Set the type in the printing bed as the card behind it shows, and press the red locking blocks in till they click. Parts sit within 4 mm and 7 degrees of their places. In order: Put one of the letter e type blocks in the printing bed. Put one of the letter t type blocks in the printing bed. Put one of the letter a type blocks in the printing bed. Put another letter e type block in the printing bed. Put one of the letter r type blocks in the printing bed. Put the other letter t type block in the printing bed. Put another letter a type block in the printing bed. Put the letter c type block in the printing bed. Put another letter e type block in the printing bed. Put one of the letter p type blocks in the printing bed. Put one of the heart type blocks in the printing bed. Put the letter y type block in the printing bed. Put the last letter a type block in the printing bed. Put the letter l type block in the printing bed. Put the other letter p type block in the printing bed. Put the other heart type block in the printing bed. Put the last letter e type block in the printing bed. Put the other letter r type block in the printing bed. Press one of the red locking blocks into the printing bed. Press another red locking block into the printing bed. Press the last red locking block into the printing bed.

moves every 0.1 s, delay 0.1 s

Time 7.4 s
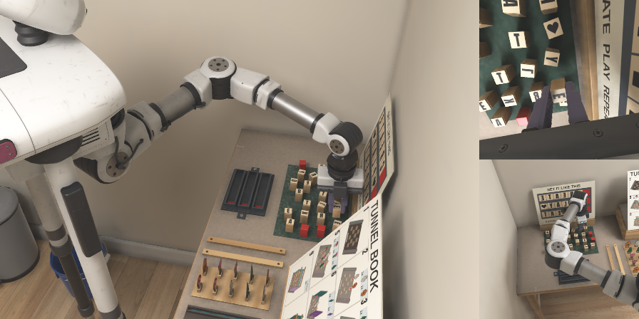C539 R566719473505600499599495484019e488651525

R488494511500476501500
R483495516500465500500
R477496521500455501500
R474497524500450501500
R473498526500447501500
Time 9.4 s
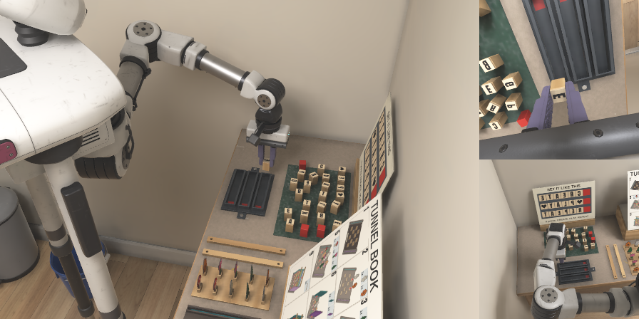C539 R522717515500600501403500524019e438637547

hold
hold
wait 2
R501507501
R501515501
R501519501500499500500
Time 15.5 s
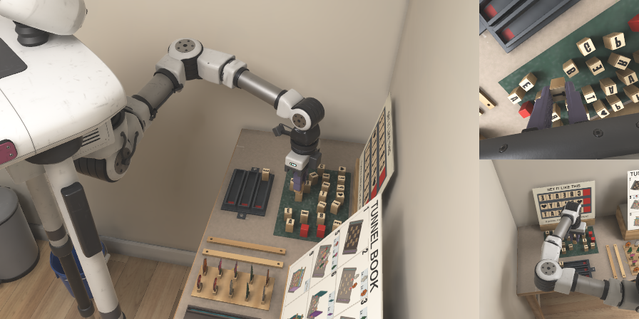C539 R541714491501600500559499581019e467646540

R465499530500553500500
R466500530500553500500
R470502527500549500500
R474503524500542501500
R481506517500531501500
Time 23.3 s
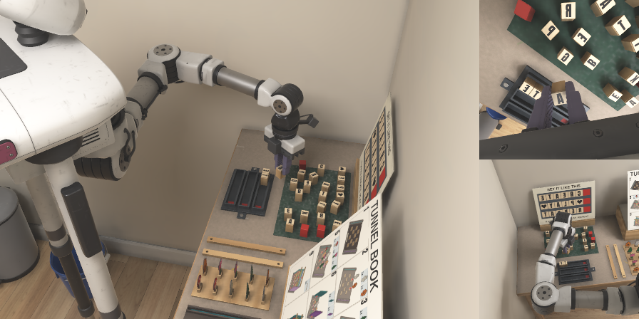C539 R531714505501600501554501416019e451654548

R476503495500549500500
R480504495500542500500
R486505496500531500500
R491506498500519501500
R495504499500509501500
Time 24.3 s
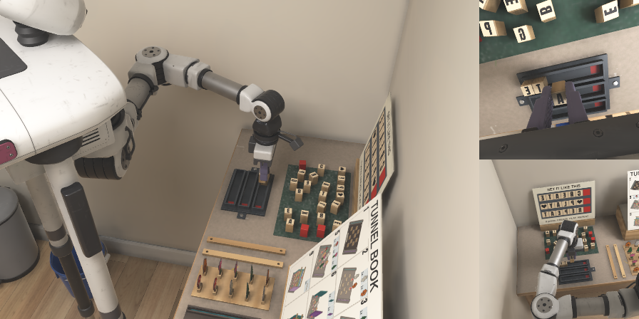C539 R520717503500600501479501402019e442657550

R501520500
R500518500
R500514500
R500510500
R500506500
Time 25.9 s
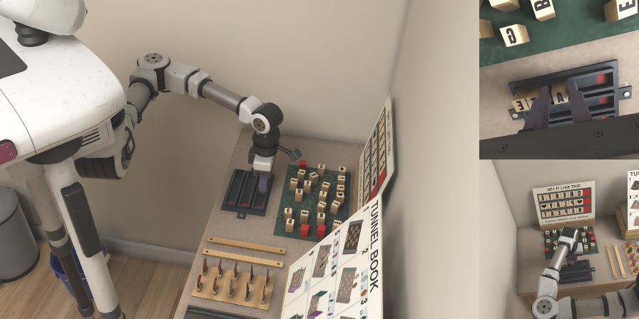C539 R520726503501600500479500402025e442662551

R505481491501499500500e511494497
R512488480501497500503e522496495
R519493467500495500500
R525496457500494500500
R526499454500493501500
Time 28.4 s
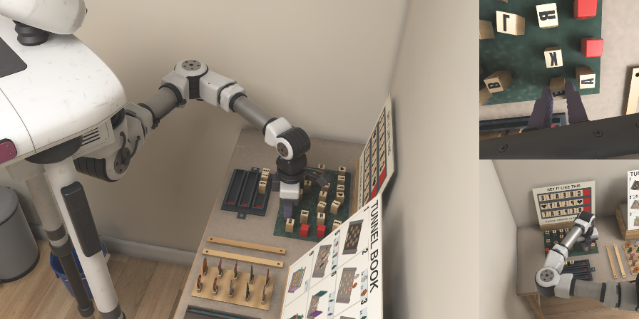C539 R534726477501600500489500401019e468662541

R499472501500499500500
R498477503500495501500
R495485505500489501500
R491491511500478500500e487496506
R486494516500467500500e481499509
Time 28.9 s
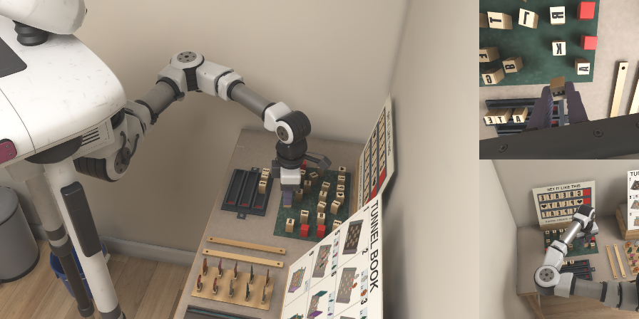C539 R533715479501600500500500400019e467656542

R482497520500457500500e475497511
R481498522500452500500
R480500523500450501500
R480500523500450501500
R481502521500454500500
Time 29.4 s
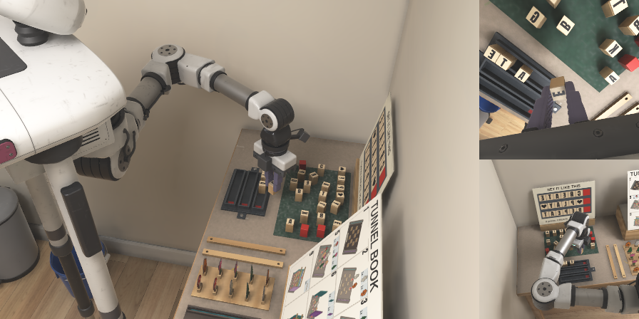C539 R524714490500600501572500431019e454654547

R484503518500461500500
R489506513500472500500
R493508508500482501500
R496506503500491500500
hold
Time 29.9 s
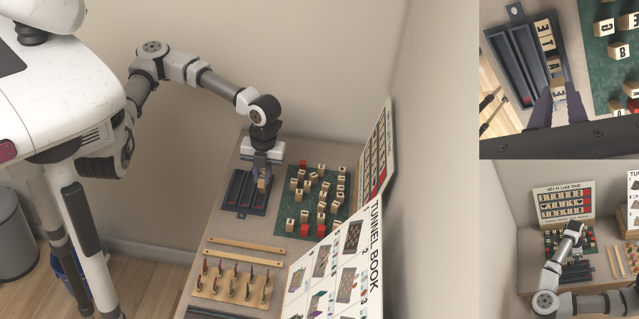C539 R517717497500600501597500478019e443652550

hold
hold
R501509500
R501517500
R500520500
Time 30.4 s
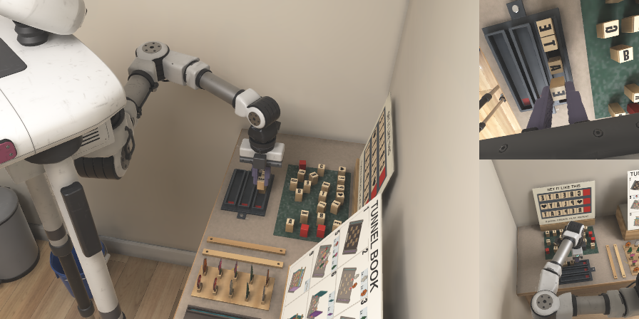C539 R517719497501600501598500479019e443653550

R500517500
R500514500
R501510501
R501506505
R502503509
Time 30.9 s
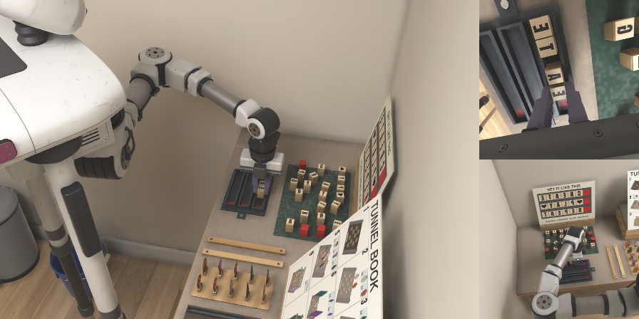C539 R518727497501600501598500478019e443657550

R502501510500499500500
R502500508
R501500506
R501501504
hold
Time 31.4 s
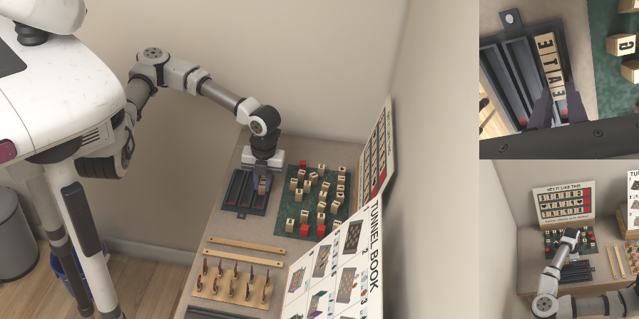C539 R518727501501600501598500479019e442658550

hold
R500500500500500500510
hold
hold
hold
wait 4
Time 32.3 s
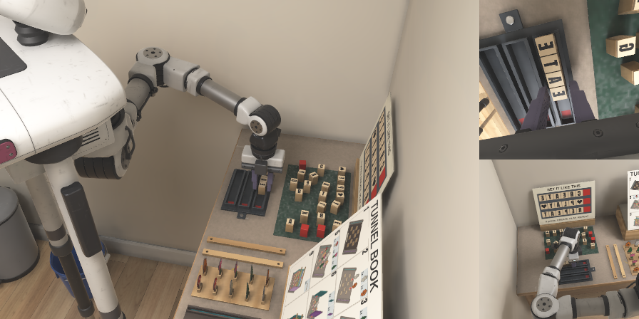C539 R519727502501600501598500479029e442658551

R500499500
R500490500
R501481501
R506480502500498500500
R514486504500493500500e509498498
R528491508500486500500
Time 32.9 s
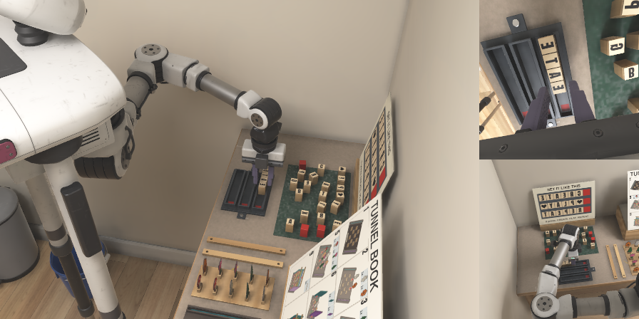C539 R519721502501600501598499480029e442655550

R540495512500479500500
R551497515500473500500
R557498516500470500500
R555500516500471500500
R547502514500475500500
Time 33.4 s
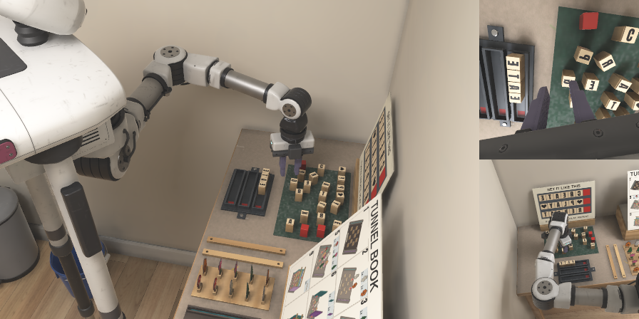C539 R541718508500600500598500519029e457655546

R534506510500482500500
R521508507501489499500
R510507504501494499500
hold
hold
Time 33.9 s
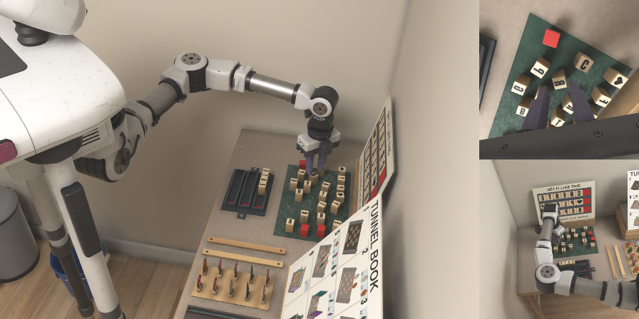C539 R556721512500600500589500546029e469657540

hold
R500506500
R500512500500501500500
R500516500
R500515500
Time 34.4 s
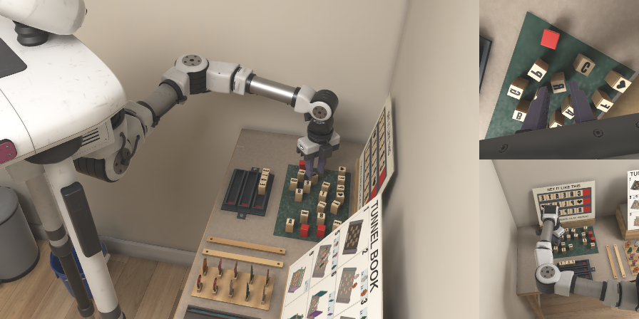C539 R557724512500600501589499546029e469658540

R500511500
R500507500500500500483
R500503500
hold
hold
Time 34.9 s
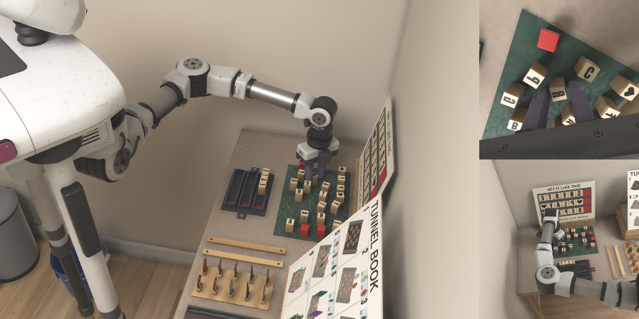C539 R557728512500600501589500546029e470660540

hold
hold
R500499500
R500492500
R500484500500500500504
R500475500
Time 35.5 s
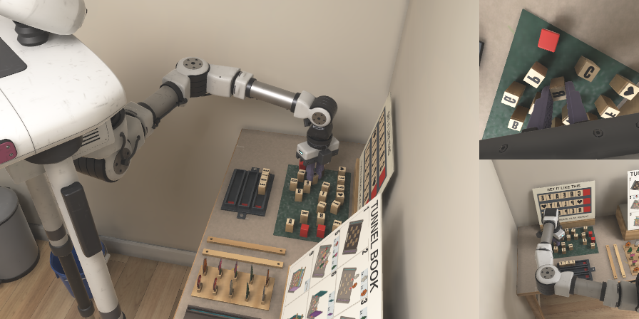C539 R557727512500600500589500546019e470660540

R499472500
R494476498500503500500
R486485494500507500500
R472491488500514500500
R459494482500521500500
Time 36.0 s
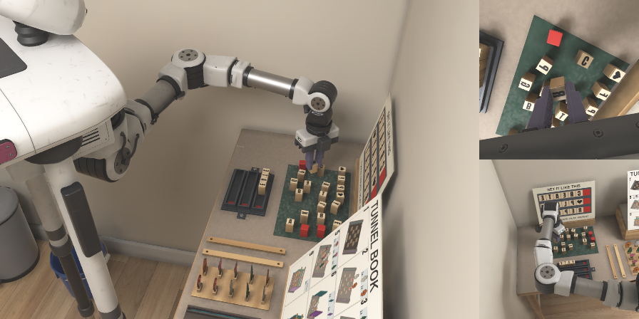C539 R554716511501600501591499542019e467654541

R447497477500527500500
R441499474500530501500
R443501475500529501500
R450503478499525501500e470505509
R464506485499518501500
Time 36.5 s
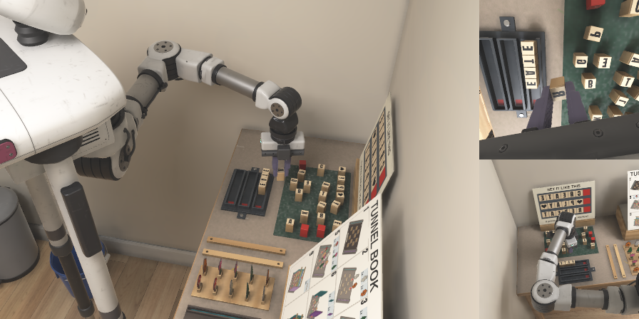C539 R528714500501600501600499498019e450651548

R478509490499512501500
R490507495500506501500
hold
hold
R500500500
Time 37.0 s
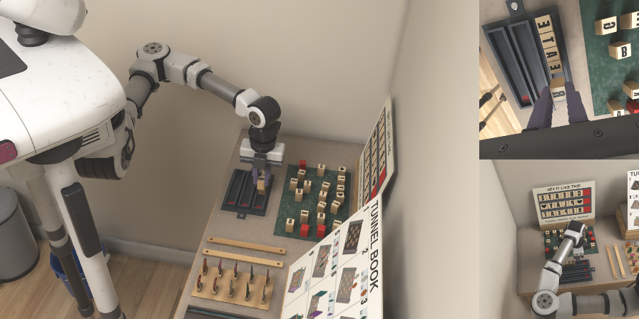C539 R517717496500600501598500478019e443654550

R500501500
R500508500
R500516500
R500519500
R500518500
R500514501
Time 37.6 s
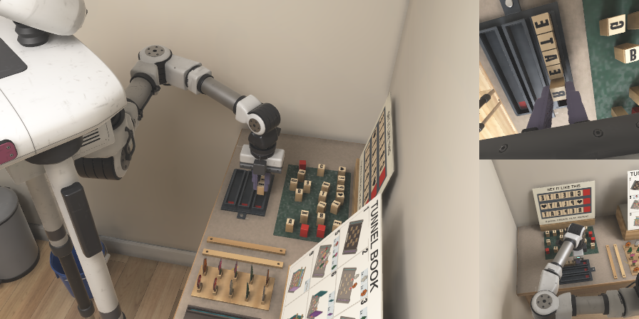C539 R517723496500600501598500478019e444656550

R500510501
R500506501
R500504501
hold
hold
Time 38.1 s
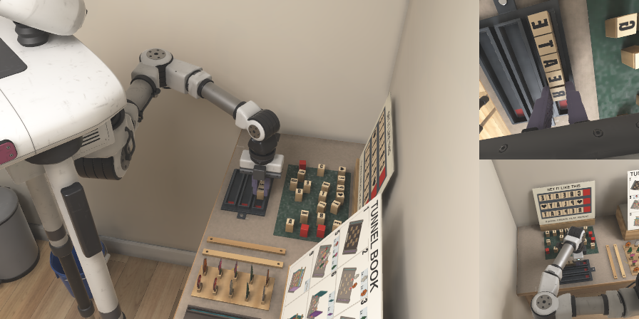C539 R517728497500600501598500478019e444658550

hold
R500500500500500500510
hold
hold
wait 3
R500494500
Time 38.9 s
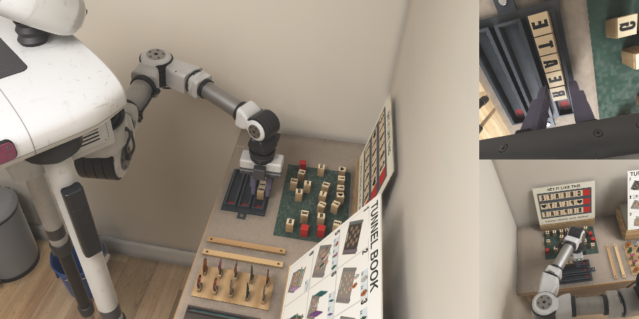C539 R517728497500600501598500478029e444659550

R500484500
R503479500500497500500
R508483500500492500500
R518490499500484500500
R529494498500473500500
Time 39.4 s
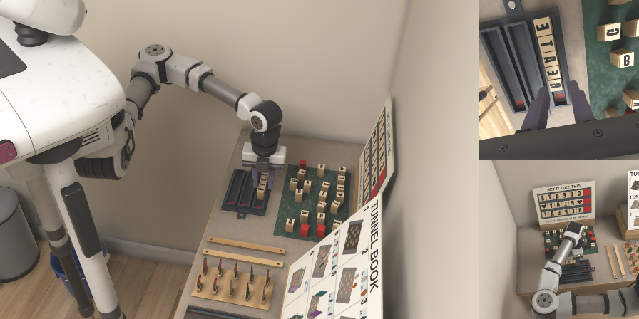C539 R520720496500600501599500486029e444655550

R539496498500463500500
R546497497500455500500
R551498497500451500500
R552499496500450500500e542503481
R549501496500453499500
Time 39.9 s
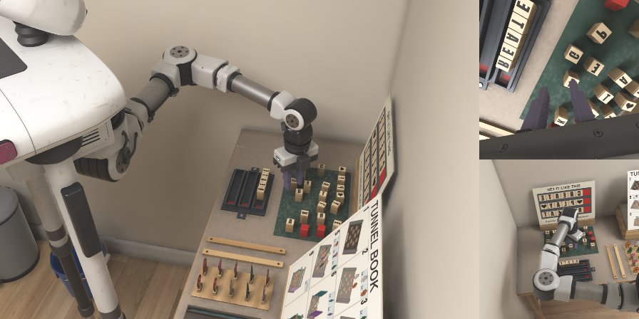C539 R542718495500600501583500556029e462653544

R544502497500457499500
R535504498500466499500
R524507498500477500500
R513507499501488500500
R505504500
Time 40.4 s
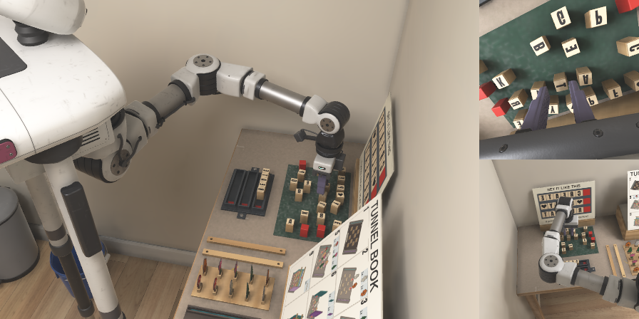C539 R560720493500600500536500593029e478655535

R501501501500499499500
hold
hold
R499506500
R499512500
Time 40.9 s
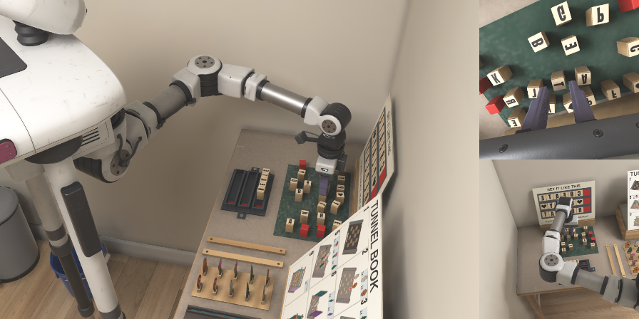C539 R561721493501600500534499594029e479655534

R499516500500499500500
R499516500
R500512500500500500500
R500506500500500500483
R500503500
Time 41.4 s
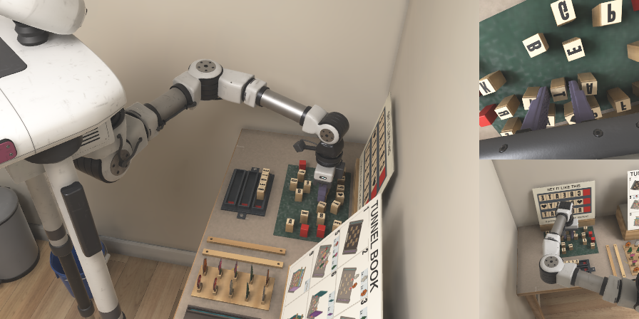C539 R560728493501600500533500594029e479659534

hold
R500500500
hold
hold
R500499500
R500492500500500500504
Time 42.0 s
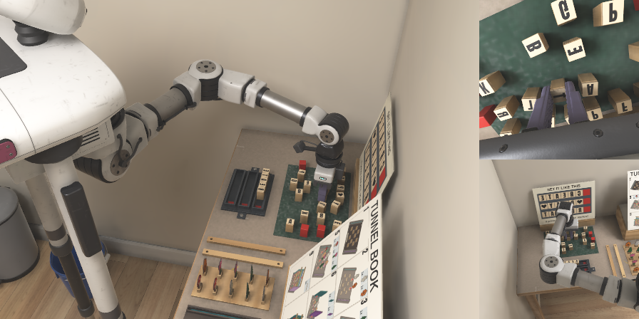C539 R560728493501600500533500594019e479659534

R500484500
R500475500
R499472501500501500500
R494477503500505500500
R487485506500509500500
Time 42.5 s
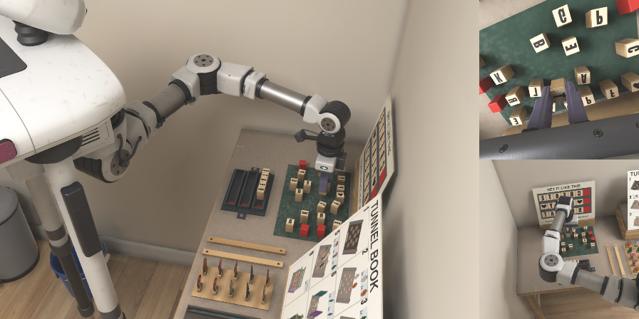C539 R560718493501600500534499594019e478654534

R475492511500518500500
R464495517500526500500
R453496521500533500500
R447497524500537501500
R445499525500540501500
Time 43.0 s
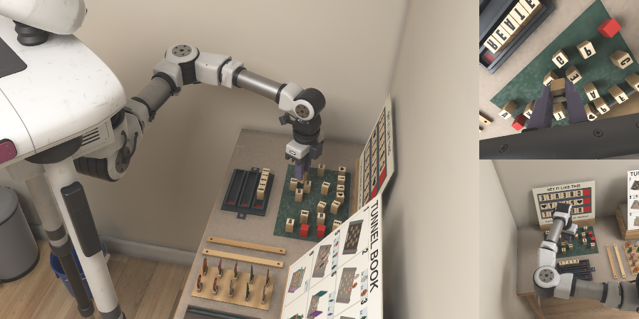C539 R543714501501600501570499571019e464652543

R445500525500540501500
R444501525500540501500
R445501525500540501500
R450502523500537500500
R457504519500531500500
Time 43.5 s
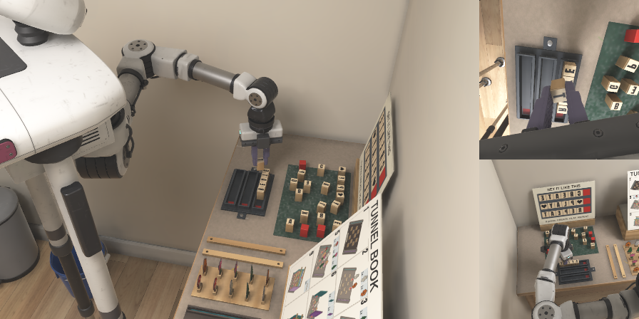C539 R514714515501600501600499508019e433653551

R469506514500522501500
R481508509500514501500e478510500
R491506504500507501500e491508500
Re497502500
hold
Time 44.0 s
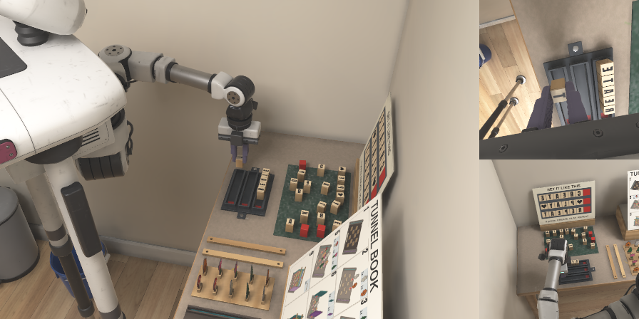C539 R502717520500600501598500478019e416657552

hold
R500508501
R500516501
R501520501
R501518501
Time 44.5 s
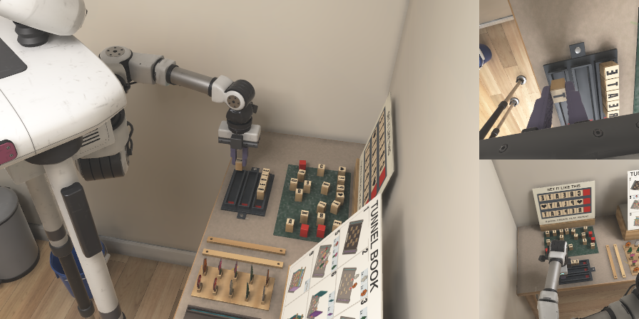C539 R502721521500600501598500479019e417657552

R500514501
R500510501
R500506501
R501504501
hold
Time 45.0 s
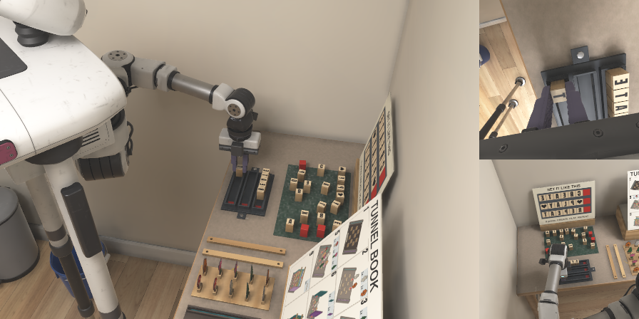C539 R503727521500600501598500479019e417661552

hold
hold
R500500500500500499510
hold
hold
hold
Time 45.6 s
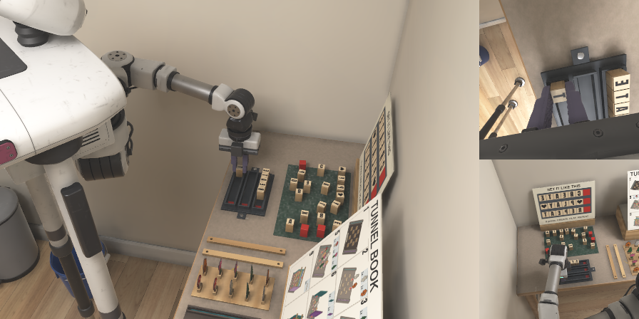C539 R503728521501600501598500479019e417661552

hold
hold
R500494500
R500484501
R501480498500498500500
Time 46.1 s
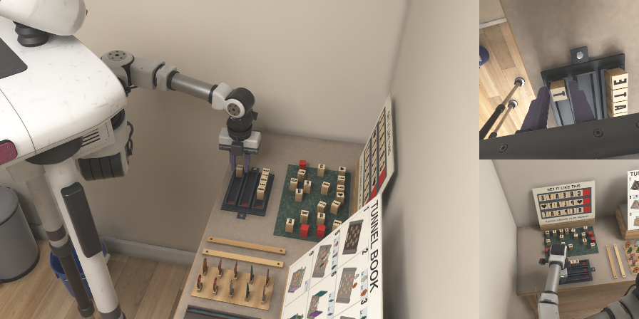C539 R503726521501600501598500479029e417661552

R505484493500494500500
R511490483500486501500
R518493472500476501500
R524496461500468500500
R529497453500462500500e551497497
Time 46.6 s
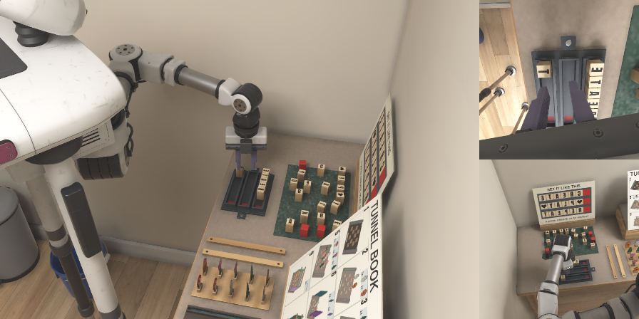C539 R508719513500600501600500504029e424656552

R531498449500458500500e556498494
R532498448500457500500e559498489
R532499449500457500500
R532500449500456500500
R531501452500458499500
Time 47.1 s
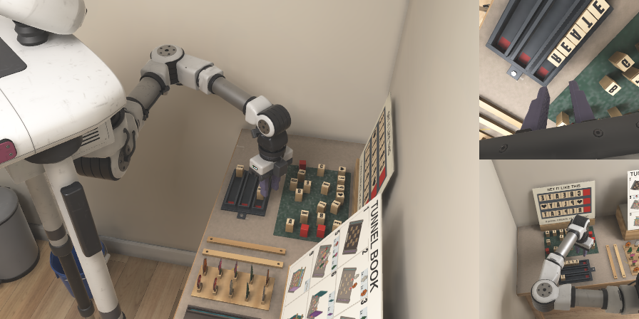C539 R524718486500600501571499570029e453654547

R528502456500463499500
R521504466500471499500
R514506477499481500500
R508506488499489500500
hold
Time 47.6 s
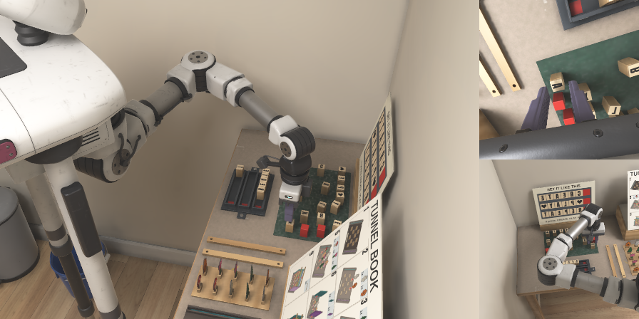C539 R535720468500600500526500596029e475653537

R501501499500499499500
hold
hold
R500506500
R500512500500499500500
